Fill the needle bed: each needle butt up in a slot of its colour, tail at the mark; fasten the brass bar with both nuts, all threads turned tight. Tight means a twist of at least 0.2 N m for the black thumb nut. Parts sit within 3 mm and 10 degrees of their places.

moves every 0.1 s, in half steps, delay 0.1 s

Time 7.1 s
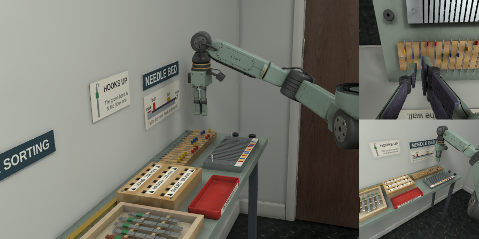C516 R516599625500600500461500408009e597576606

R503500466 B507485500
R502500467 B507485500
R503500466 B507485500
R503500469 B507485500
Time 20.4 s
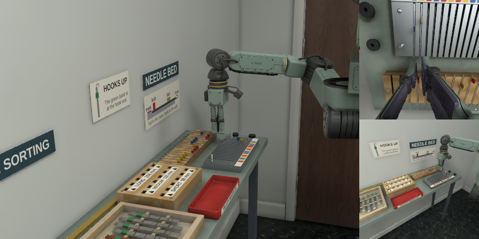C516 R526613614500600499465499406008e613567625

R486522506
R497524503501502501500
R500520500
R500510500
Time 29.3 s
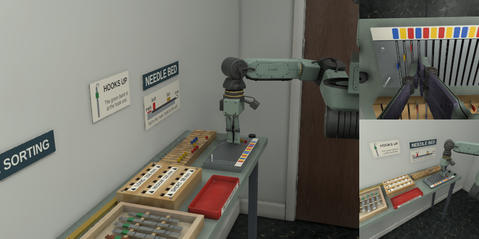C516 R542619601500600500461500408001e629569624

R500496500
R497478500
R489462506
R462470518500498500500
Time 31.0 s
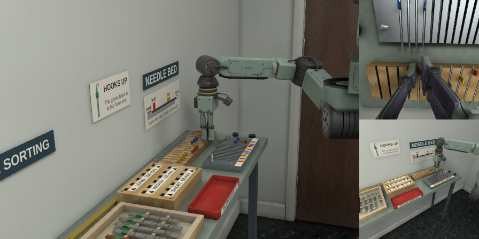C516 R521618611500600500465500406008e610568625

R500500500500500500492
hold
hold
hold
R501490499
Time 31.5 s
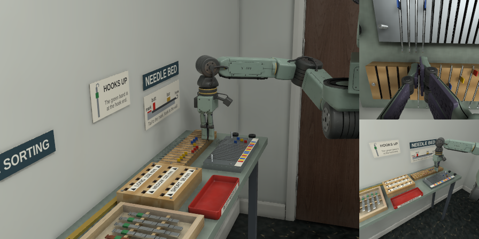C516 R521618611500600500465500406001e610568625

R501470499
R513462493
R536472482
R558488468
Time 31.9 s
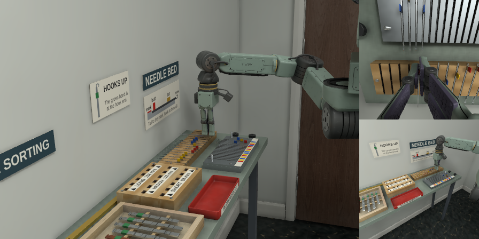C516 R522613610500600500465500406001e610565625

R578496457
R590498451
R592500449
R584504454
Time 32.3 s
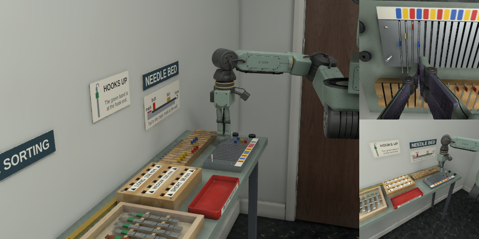C516 R539612601499600501465501406001e628565623

R565510464
R541516476
R520520489
R506518497
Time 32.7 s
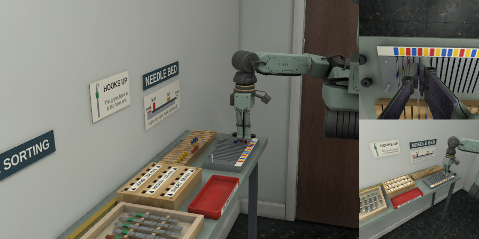C516 R551614594500600501465500406001e636567622

hold
hold
hold
R500506500
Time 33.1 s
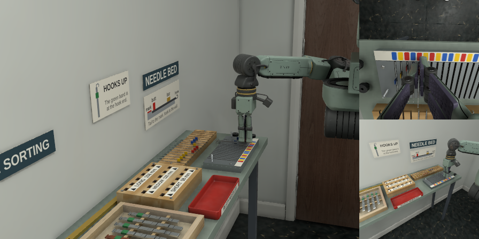C516 R552616594500600500465500406001e636568622

R500514500
R500518500e503502500
R500516500
hold
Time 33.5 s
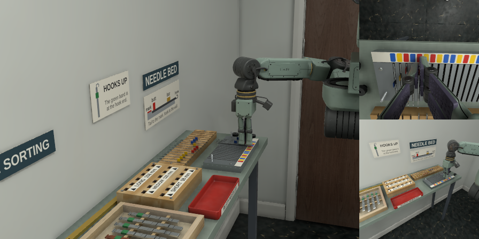C516 R552619594500600500465500406001e637568622

R500504500
hold
hold
R500500500500500500510
R500500500500500500503
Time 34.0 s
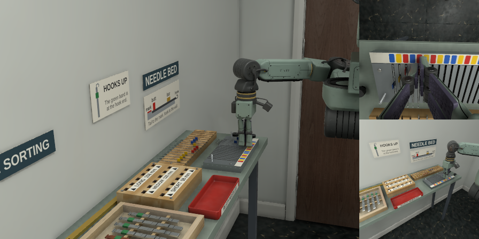C516 R552619594500600500465500406005e637569622

R499496499
R497478500
R492462500
R463468500
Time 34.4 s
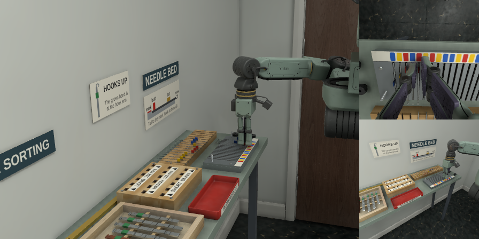C516 R551615594500600500465500406008e636567622

R429484499500502500500
R402496500
R391500500500504500500
R388500500
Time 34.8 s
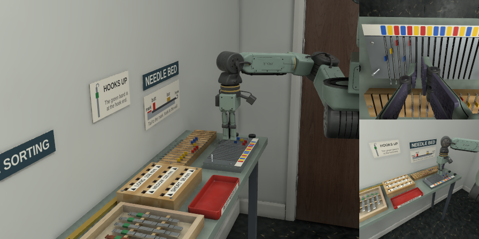C516 R533613594501600500463500407008e617563624

R385500500500504503500
R391500500
R408502501501502501500
R439508501501502501500
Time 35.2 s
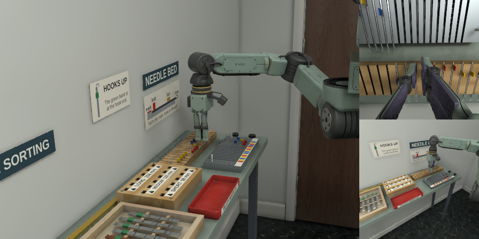C516 R513613594501600499462500408008e600563623

R467518501
R490522501
R499524501
R500516500
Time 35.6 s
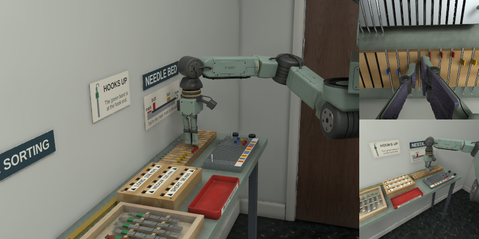C516 R507617594500600500461500408008e592565622

hold
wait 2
R500500500500500500492
hold
hold
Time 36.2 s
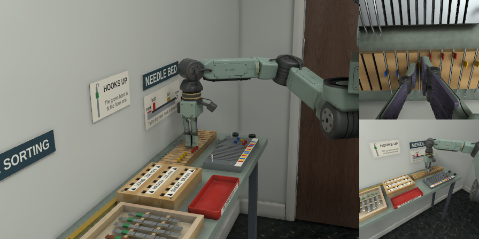C516 R507618594500600500461500408006e592565623

hold
R501488501
R503470500
R518464499
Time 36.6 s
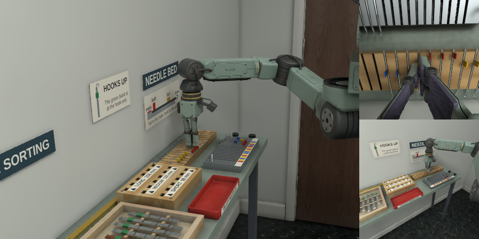C516 R507616594500600500461500408001e592564622

R545476500
R574488501e571488509
R595496500
R605498498
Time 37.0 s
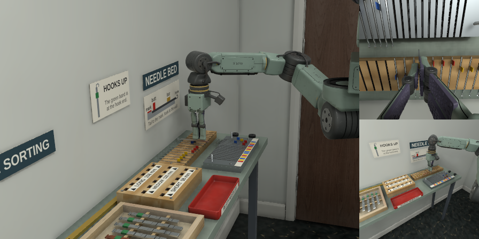C516 R518612594499600500461500408001e606561624

R606500500
R598504500
R578510499
R552516499
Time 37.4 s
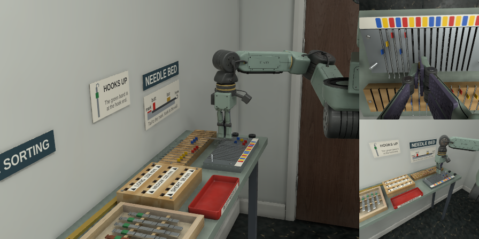C516 R539612594499600500461500408001e625564624

R524520499
R506516500
R500510500
R500502500
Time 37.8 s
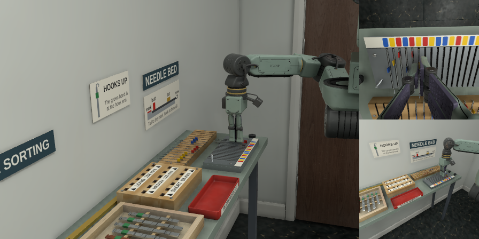C516 R544615593500600500461500408001e628565624

hold
hold
R500506500
R500514500
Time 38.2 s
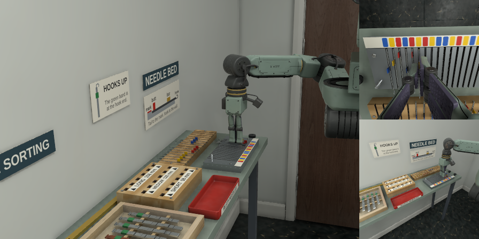C516 R544616593500600500461500408001e628566624

R500516500
R500514500
R500508500
R500504500
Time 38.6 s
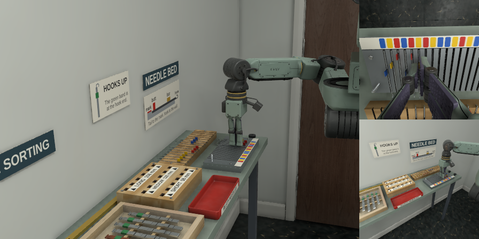C516 R544619593500600500461500408001e628567624

hold
hold
R500500500500500500510
R500500500500500500503
R500496500
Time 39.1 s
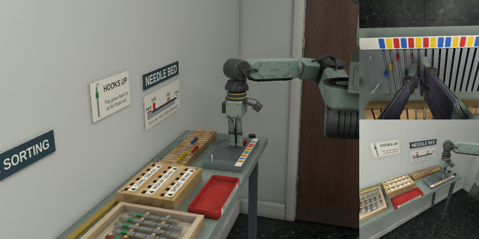C516 R544619593500600500461500408008e628567624

R497478500
R490462498
R463468491500498500500
R432486485500496500500
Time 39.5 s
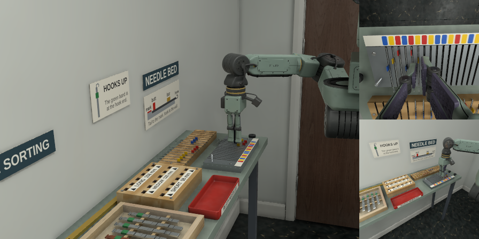C516 R541613593500600500461500408008e625564624

R405498478500496500500
R394500475500496500500
R397500478501496501500
R410502479501496501500e411490486
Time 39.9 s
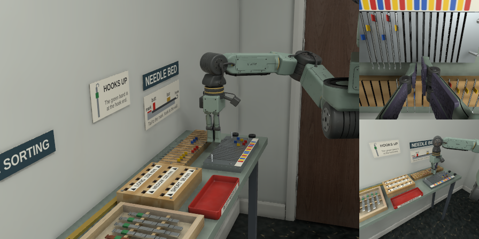C516 R520613588501600500464500407008e602562624

R441508485e445494490
R470516493
R492524500
R497524500
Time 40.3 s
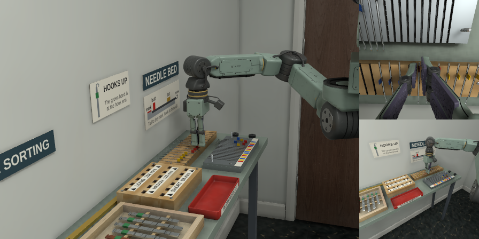C516 R512616586500600500465500406008e594562622

R500516500
hold
hold
hold
R500500500500500500492
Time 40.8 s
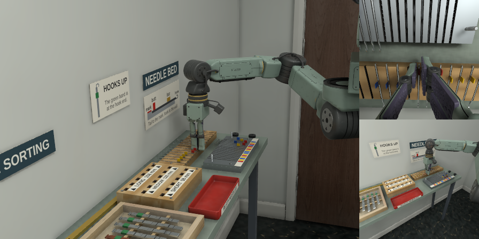C516 R512618586500600500465500406008e594563623

hold
hold
hold
hold
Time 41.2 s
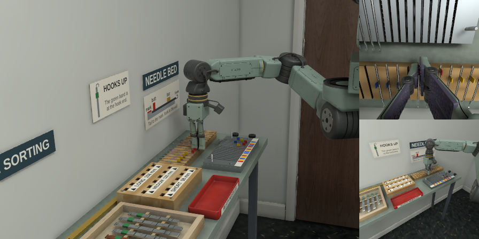C516 R512618586500600500465500406001e594563623

hold
R500488500
R503468500
R520462500
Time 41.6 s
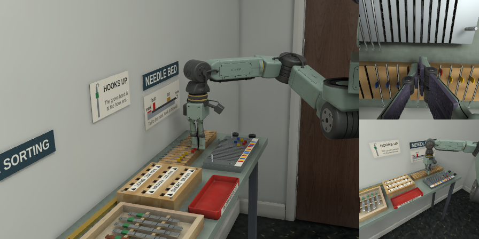C516 R511616586500600500465500406001e594562622

R547474502
R575490505
R593496504
R605500504
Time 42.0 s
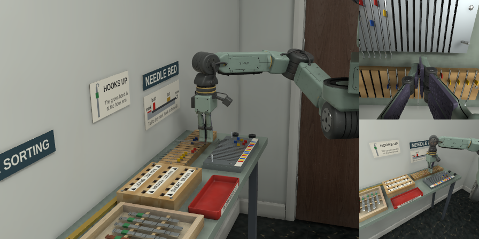C516 R523612587499600501465500406001e608561624

R607502504
R600504505
R582508504
R555514502
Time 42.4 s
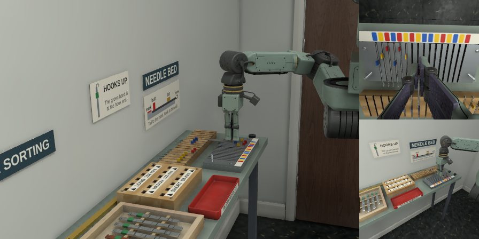C516 R544612588499600501465500406001e628564623

R525520500
R506518500
R500510500
hold
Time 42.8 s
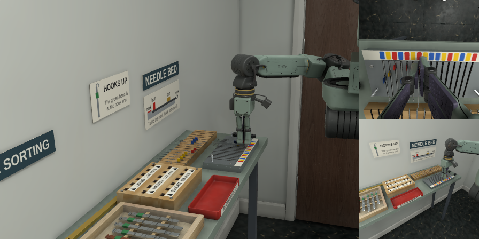C516 R549615588500600500465500406001e631566623

hold
hold
R500508500
R500514500
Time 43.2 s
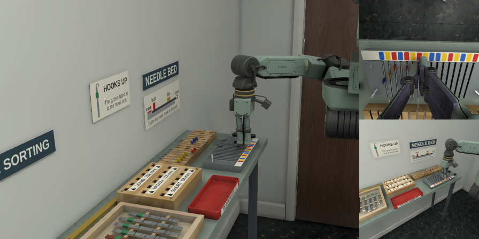C516 R549616588500600500465500406001e632566623

R500516500e503502500
R500514500e503500500
R500508500
R499504501
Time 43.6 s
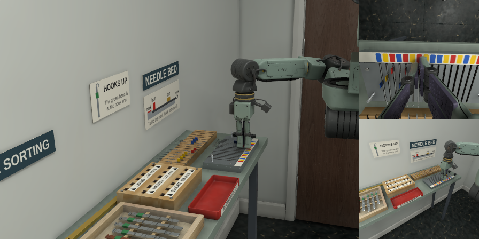C516 R549619588500600500465500406001e632567623

hold
R500500500
R500500500500500500510
R500500500500500500503
R500496500
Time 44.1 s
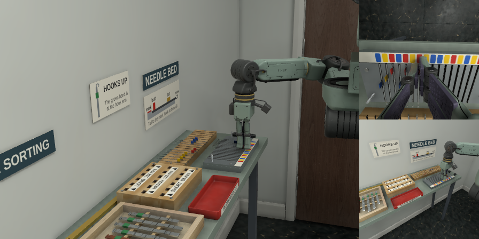C516 R549619588500600500465500406001e632567623

R499480499
R492464497
R468468493
R441484485
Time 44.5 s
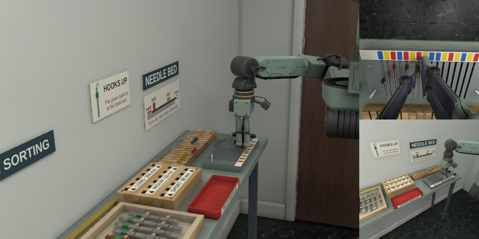C516 R549615588500600500465500406008e631565623

R415494477500502500500
R403498472500504500500
R397500472
R394500472
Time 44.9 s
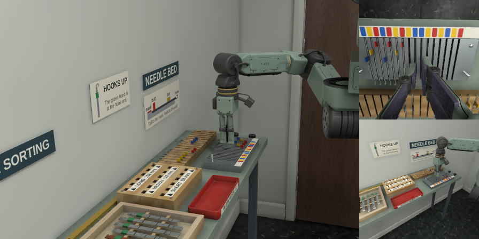C516 R530613583501600500464500407008e606560624

R394500472500502503500
R397500472500504503500
R407500474
R420502478501502501500
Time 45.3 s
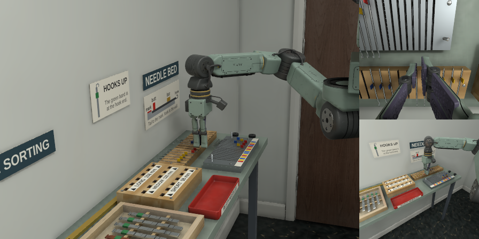C516 R508613577500600500462500408008e585559619

R449510488
R476520496
R494526500
R500522500
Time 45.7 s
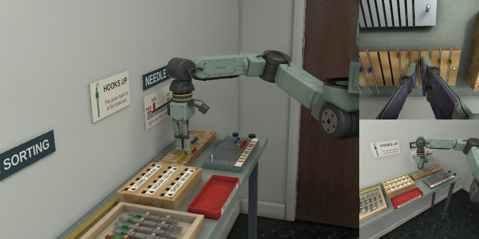C516 R499615574500600500461500408008e578561617

R501514499
hold
hold
hold
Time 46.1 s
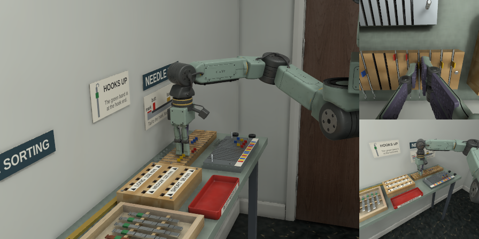C516 R499618574500600500461500408008e578562617

R499500501500500500492
hold
hold
hold
hold
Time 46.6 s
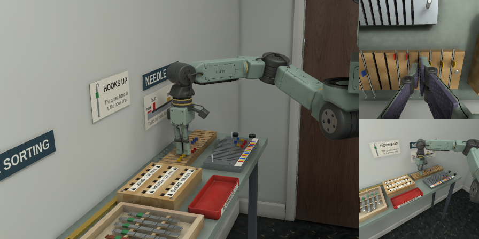C516 R499618574500600500461500408001e578562617

hold
R503490500
R503472500e504480496
R516464504
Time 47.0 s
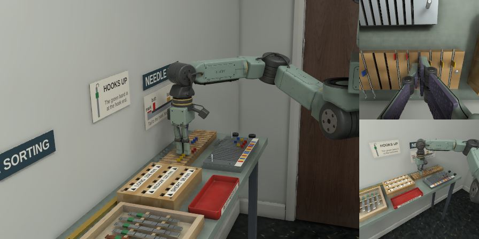C516 R499616574500600500461500408001e579560617

R537472512
R562486520
R582496526
R594500531
